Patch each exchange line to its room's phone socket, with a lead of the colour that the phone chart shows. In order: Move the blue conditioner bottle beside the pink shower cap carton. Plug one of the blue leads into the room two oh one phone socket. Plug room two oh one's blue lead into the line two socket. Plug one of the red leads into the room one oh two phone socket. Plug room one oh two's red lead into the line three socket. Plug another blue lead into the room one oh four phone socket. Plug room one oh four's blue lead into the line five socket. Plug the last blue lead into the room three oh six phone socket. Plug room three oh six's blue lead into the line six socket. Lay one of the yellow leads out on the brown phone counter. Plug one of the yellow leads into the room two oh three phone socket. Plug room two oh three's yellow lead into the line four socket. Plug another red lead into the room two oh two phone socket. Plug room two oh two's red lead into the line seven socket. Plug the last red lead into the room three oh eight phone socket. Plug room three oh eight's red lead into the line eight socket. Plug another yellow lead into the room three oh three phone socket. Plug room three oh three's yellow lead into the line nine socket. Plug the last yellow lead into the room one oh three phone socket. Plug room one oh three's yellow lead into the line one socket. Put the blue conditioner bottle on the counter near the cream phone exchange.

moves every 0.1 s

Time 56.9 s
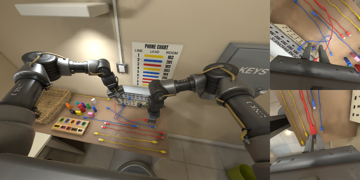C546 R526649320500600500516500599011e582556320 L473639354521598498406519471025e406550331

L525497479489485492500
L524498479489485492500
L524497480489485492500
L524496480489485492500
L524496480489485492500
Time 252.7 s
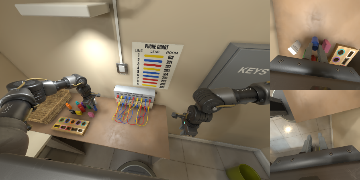C546 R574647302500600500517500599023e627550299 L409669363500600500485500401018e383574316

L536475487e501486504
L545486484
L551494482
L553496482
L553498481e523499514
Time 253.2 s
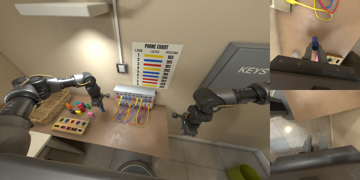C546 R573646302500600500517500599023e627549299 L432663355500600500485500401018e387571320

L552499480e527497516
L550498481e530494517
L548499482e531494516
L539498486e528496513
L527499490
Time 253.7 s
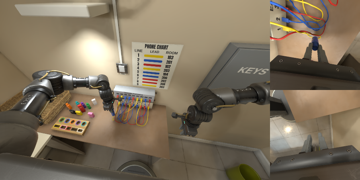C546 R573647302500600500517500599023e627550299 L454663347500600500485500401018e401569328

L513500495
L505500498
hold
hold
hold
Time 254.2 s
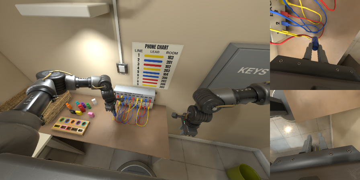C546 R574647302500600500517500599023e627550299 L457663347500600500485500401018e405570329

L505501496
L509504493
L509510494
L506515497
L503518500
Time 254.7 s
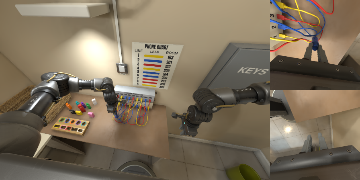C546 R573647302500600500517500599023e627550299 L460667345500600500485500401018e407573329

L501518503
L498514508
L496507512
L495504514
L496503514
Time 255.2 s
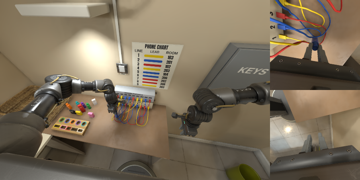C546 R573647302500600500517500599023e627550299 L459672349500600500485500401018e408576329

L497505512
L499506510
L500508508
L501508506
L503506504
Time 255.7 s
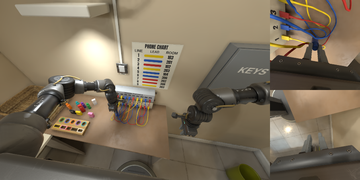C546 R573647302500600500517500599023e627550299 L458676354500600500485500401018e411578329

L506503504
L508501504
L507500504
L505501503
L503501502
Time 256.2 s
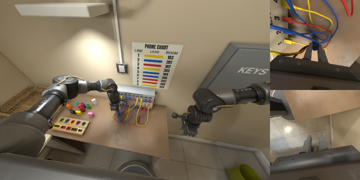C546 R573647302500600500517500599023e627550299 L462677356500600500485500401018e414578330

L502501500
hold
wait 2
R500500500500500500540 L500500500500500500509
R500499500500500500540
R500499500500500500540
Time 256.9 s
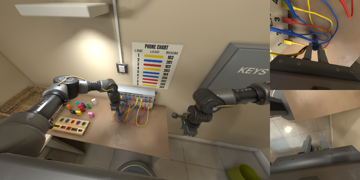C546 R573647302500600500517500599026e627550299 L462677356500600500485500401018e415579330

R500500500500500500540
R500500499500500500540
R500500499500500500540
R500500500500500500533
hold
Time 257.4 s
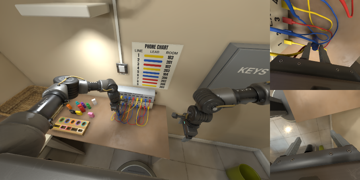C546 R573647302500600500517500599106e627550299 L462677356500600500485500401027e415579330

hold
hold
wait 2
L500497500
L500492500
L500486500
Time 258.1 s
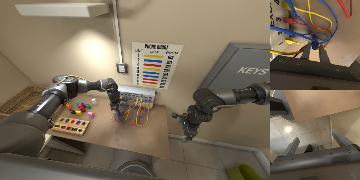C546 R573647302500600500517500599110e627550299 L462676356500600500485500401027e415578330

L499482499
L499476497e492483502
L498469494e489478502
L491463490e483470501
L482463484e474466497
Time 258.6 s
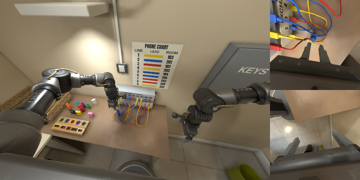C546 R573646302500600500517500599110e627550299 L460660353500600501485501401027e410569331

L471466480500500500540e466469492
L462470479500501500540e460468487
L455476481499500500540e456473482
L450481484499500500540e455479479
L449485486499500500540e454487474
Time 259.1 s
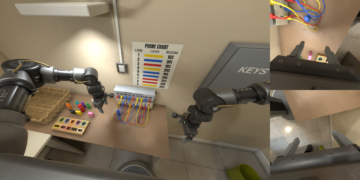C546 R573646302500600500517500599110e627550299 L439647344500600501485501401076e390554324

L449485488500500500540e455487471
L456488489500500500527e462490473
L468491492e473495479
L482495496
L493497499
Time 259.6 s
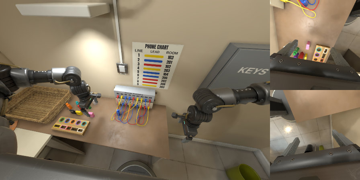C546 R574647302500600500517500599110e627550299 L423643340501600501484501401110e374551312

hold
hold
hold
hold
hold
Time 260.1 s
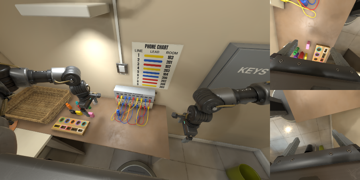C546 R573647302500600500517500599110e627550299 L423643340501600500484501401110e374551312

hold
hold
hold
hold
hold
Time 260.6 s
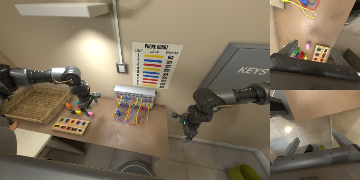C546 R573647302500600500517500599110e627550299 L423643340500600500484501401110e374551312

hold
hold
hold
hold
hold
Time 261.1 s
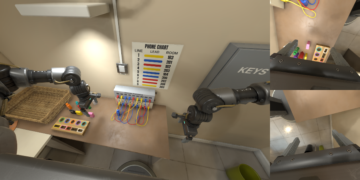C546 R573647302500600500517500599110e627550299 L423643340501600500484501401110e374551312

done
